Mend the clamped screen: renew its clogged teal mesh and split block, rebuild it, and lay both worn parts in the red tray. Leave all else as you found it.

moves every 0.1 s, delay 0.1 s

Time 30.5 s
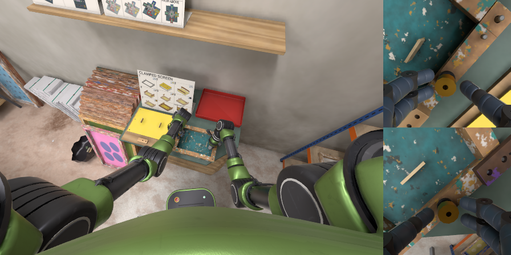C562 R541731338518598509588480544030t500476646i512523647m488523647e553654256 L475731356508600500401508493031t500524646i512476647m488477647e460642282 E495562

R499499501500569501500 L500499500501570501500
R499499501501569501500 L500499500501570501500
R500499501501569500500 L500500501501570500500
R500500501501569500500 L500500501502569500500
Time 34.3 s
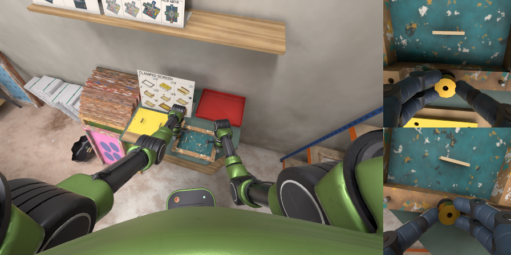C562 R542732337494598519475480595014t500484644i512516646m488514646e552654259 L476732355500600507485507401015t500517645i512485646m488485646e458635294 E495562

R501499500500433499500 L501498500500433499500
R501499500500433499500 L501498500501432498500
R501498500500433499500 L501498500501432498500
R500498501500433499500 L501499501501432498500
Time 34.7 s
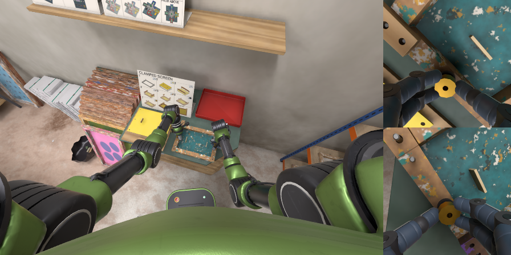C562 R542732337482598508411480540014t500484644i512516646m488515646e552654257 L476731356494600505567508426015t500517645i512485646m488485646e453640287 E495562

R500499501501433499500 L501499501501433499500
R500499501501434499500 L501498501501434499500
R499499501501437500500 L501498501502436499500
R499498500501446500500 L501498501502445499500
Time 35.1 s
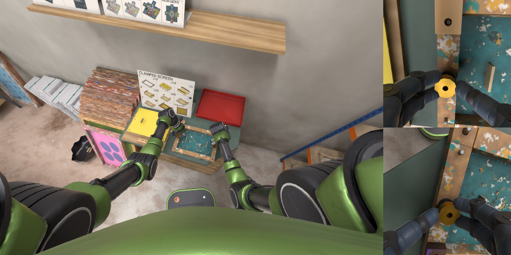C562 R542732338482598492408480466014t500484644i512516646m488515646e553654253 L476731356492600499600508494015t500517645i512485646m488485646e450646277 E495562

R499498500501458500500 L501499501502457499500
R499498500501474500500 L501498501502473499500
R500497499t500518492m500484493 L500496500
R500494499 L500493500
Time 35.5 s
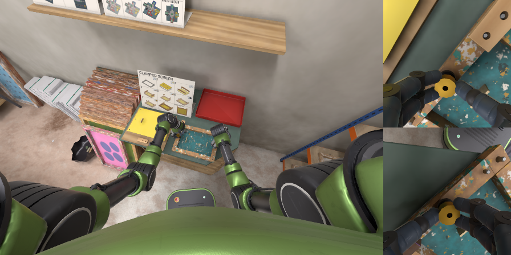C562 R542731338486598487427481435014t500484644i512516646m488515646e553654251 L477731356493600497595508532015t500517644i512485646m488485646e450648271 E495562

R500492499 L500492500
R500492499 L500492500
R499493499 L500493500
L500494500
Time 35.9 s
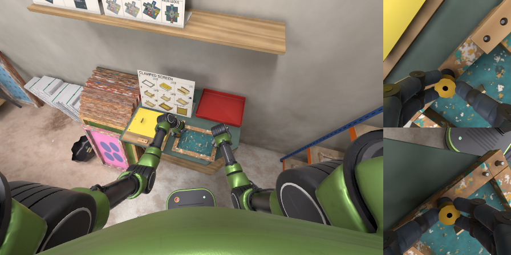C562 R542729338486598487428481433014t500484644i512516646m488514646e553654250 L477729357493600498594507534015t500517644i512485646m488485646e449649270 E495562

hold
L500498499
R500499499
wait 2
R505495503500502500500t500516494i500487495m500485494 L495495496500502500500t500483493i500514495
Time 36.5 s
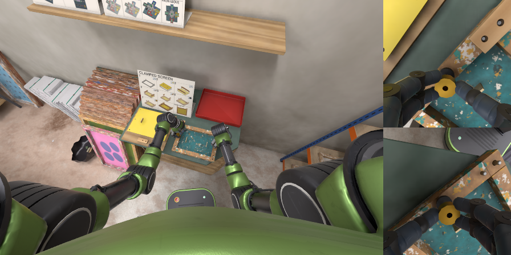C562 R542728338486598487428481434014t500484644i512516646m488514646e553654250 L477728357493600498594507534015t500517644i512485646m488485646e449649269 E495562

R510492507501505499500t500515494i500488495m500486494 L488492493500505500500t500484494m500515494
R520492516501511498500m500487495 L476492488500510500500t500485494i500513495m500514494
R529495523501517497500t500514495i500489496 L464495483500515499500m500513495
R538498531501522497500m500488495 L452498478500520499500t500486494i500512495
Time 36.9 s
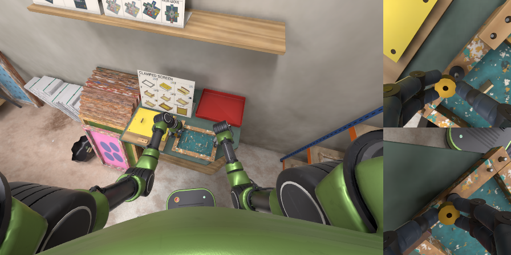C562 R548726343486598489421482442014t500483645i512515646m488514646e553654254 L470726354493600499597507524015t500517645i512485646m488485646e447650266 E495562

R543499535502526497500i500490496 L445499475500523500500t500486495i500512496
R546500537502527497500t500514495 L442500473500525500500
R543503535502525497500m500489496 L443501473500524501500m500512495
R533513526501519498500 L452509477500520501500
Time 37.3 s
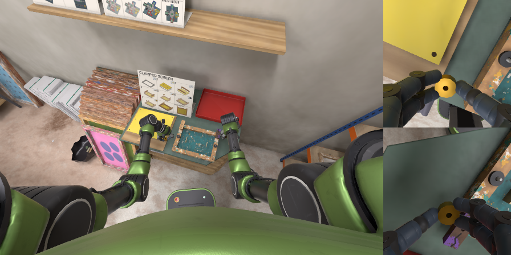C562 R563727355486599495406485468014t500483645i512515646m488514646e554652268 L451726345494600501600506497015t500517645i512485646m488485646e442652260 E495562

R520523516501512498500 L465518482499515501500
R510530506 L480526489499509501500
R504530502 L490528494
R501525499 L497525497
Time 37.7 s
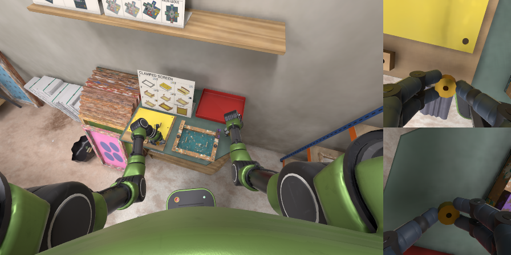C562 R568736360487599497403487478014t500483645i512515646m488514646e555650276 L442734341493600501598507483015t500517645i512485646m488485646e440652261 E495562

R500518499 L499518499
R500510498 L500510499
hold
hold
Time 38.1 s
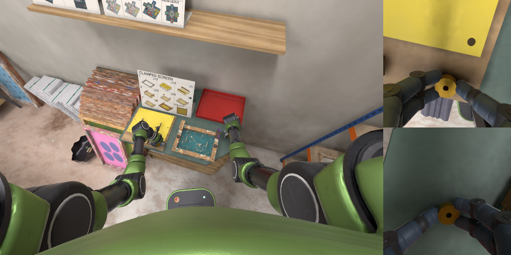C562 R568741360488599497403487478014t500483645i512515646m488514646e555649278 L441739341493600501598507483015t500517645i512485646m488485646e440651263 E495562

hold
Rt500510497i500493498m500492497 Lt500490497i500509497m500509497
Rt500503499i500498499m500497499 Lt500496499i500503499m500503499
R500498500t500499500i500501500m500501500 L500498499t500501500i500499500m500499500
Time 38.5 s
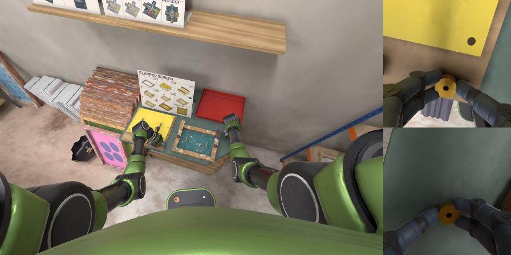C562 R568741360488599497403487478015t500483645i512516646m488515646e555649278 L441739341493600501598507483016t500518645i512485646m488485646e440651263 E495562

R500496499t500498500i500502500m500502500 L500496499t500502500i500498500m500498500
R500488499t500497500i500503500m500503500 L500489499t500503500i500497500m500497500
R500478499t500496500i500504500m500504500 L501481499500501500500t500504500i500496500m500496500
R499467499500501501500t500487500i500513500m500513500 L501471499500503500500t500512500i500486500m500487500
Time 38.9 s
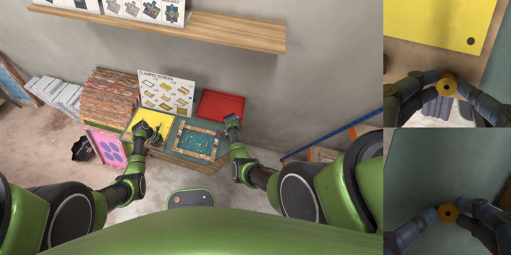C562 R568738360488599497403487478022t500479645i512519646m488518646e555650276 L441736340493600501598507483023t500521645i512482647m488482646e440651261 E495562

R499462498499505500500t500485500i500515500m500516500 L503466500500508500500t500513500i500484500m500484500
R495468495498520499500 L508473503499521500500t500511500
R491479492496536498500t500494500 L513484506497535500500
R487490490494550497500m500503500 L517494510496547500500
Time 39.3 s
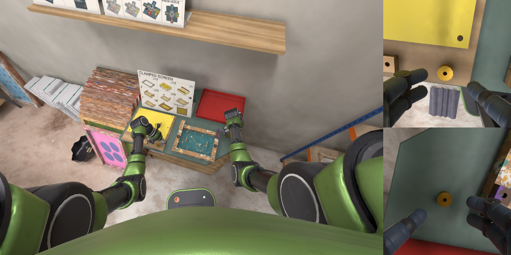C562 R567727359488599498401488497050t500465645i512533646m488533646e554650275 L444727342493600502592507462050t500534646i512467647m488467646e441651264 E495562

R485496490493557497500 L520498512496552500500
R484499489493561497500 L521499514499554500500
R485499488495562497500 L522500516503554501500
R485499492501562499500 L523499518505554501500
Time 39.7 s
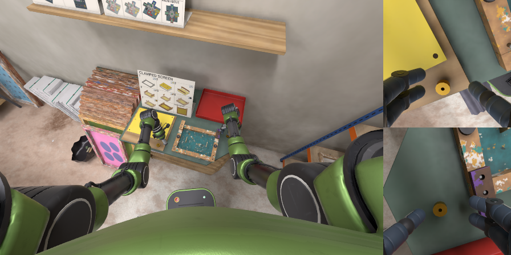C562 R562726355490599499422492562052t500465646i512534646m488533646e554647282 L451727346495600505553507415052t500535646i512466647m488466646e444647274 E495562

R486499498508561501500 L523499518504555502500
R486498500511563504500 L523499515500557502500
R485497498510566505500 L522499510496558502500
R485498490503568506500 L521499504492557503500
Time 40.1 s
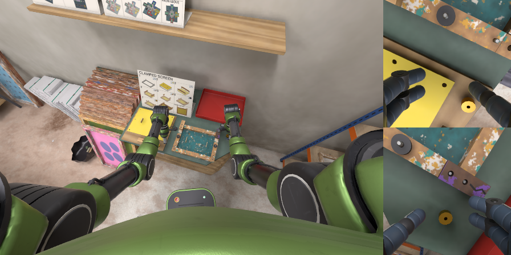C562 R556726355495598518495481598052t500465646i512534646m488534646e555649279 L459727353498600508480508402052t500535646i512466647m488466646e450643283 E495562

R484500481495568507500 L520497499490556503500
R484501475486565507500 L520497499492555503500
R483500473481561507500 L520497502495555501500
R483500476483560506500 L520498506497555500500
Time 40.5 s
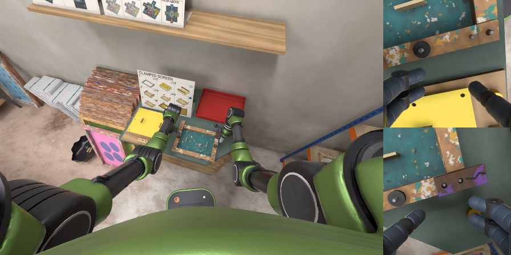C562 R551726349498600509559494581052t500465646i512534646m488534646e556651273 L465726353498600501430500429052t500535646i512466647m488466646e457640286 E495562

R483500480489560503500 L521499508498556500500
R483499484494561501500 L521499509499556500500
R484499486498561499500 L520500508500555499500
R485502487499558499500 L517503507500549499500
